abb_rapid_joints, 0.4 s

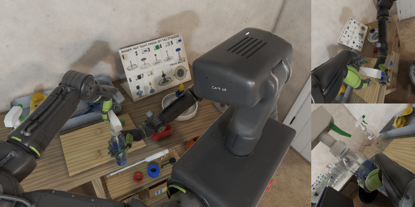R joints 67 36 -108 98 62 20 88, 417 71 944, -34 93 -14, 94 34 -1, 12, tips 15 28 121, 20 60 123, 4 52 124, -12 60 121, -28 84 109. L joints 111 40 -91 109 108 -60 1, 425 43 1142, 0 1 -100, -37 93 1, 49, tips 15 -15 124, 21 -78 125, 4 -79 125, -12 -79 121, -27 -81 109. Torso joints 451. Base. Camera -39 350 1694, 48 -55 -68, -75 -67 1
T_ROB_R: MoveAbsJ [66.8,35.5,-107.6,98.1,61.8,19.8,87.6], vmax, fine, tool0;
T_ROB_R: g_MoveTo 12.4;
T_ROB_R: Set_thumb [14.7,28.4,121.3];
T_ROB_R: Set_index [20.2,60.0,123.3];
T_ROB_R: Set_middle [4.2,51.7,124.4];
T_ROB_R: Set_ring [-11.8,60.3,120.8];
T_ROB_R: Set_little [-27.5,83.6,109.5];
T_ROB_L: MoveAbsJ [111.2,40.2,-91.4,109.1,107.9,-59.9,1.4], vmax, fine, tool0;
T_ROB_L: g_MoveTo 48.6;
T_ROB_L: Set_thumb [15.1,-14.8,124.2];
T_ROB_L: Set_index [21.1,-78.2,125.2];
T_ROB_L: Set_middle [3.9,-78.6,124.9];
T_ROB_L: Set_ring [-12.3,-78.8,121.4];
T_ROB_L: Set_little [-27.3,-80.8,109.2];
Set_torso [451.2];
Set_base [0.0,0.0,0.0];

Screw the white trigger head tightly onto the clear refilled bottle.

T_ROB_R: MoveAbsJ [66.9,35.6,-107.6,98.2,61.9,19.5,87.6], vmax, fine, tool0;
T_ROB_R: g_MoveTo 0.0;
T_ROB_R: Set_thumb [17.4,54.4,113.3];
T_ROB_R: Set_index [19.9,45.5,118.8];
T_ROB_R: Set_middle [4.4,44.5,120.6];
T_ROB_R: Set_ring [-11.7,58.6,120.3];
T_ROB_R: Set_little [-27.5,83.7,109.5];
T_ROB_L: MoveAbsJ [123.1,35.5,-100.2,120.6,84.3,-66.5,64.3], vmax, fine, tool0;
T_ROB_L: g_MoveTo 48.9;
T_ROB_L: Set_thumb [15.1,-14.2,124.3];
T_ROB_L: Set_index [21.2,-78.3,125.1];
T_ROB_L: Set_middle [4.0,-78.2,124.7];
T_ROB_L: Set_ring [-12.3,-78.9,121.4];
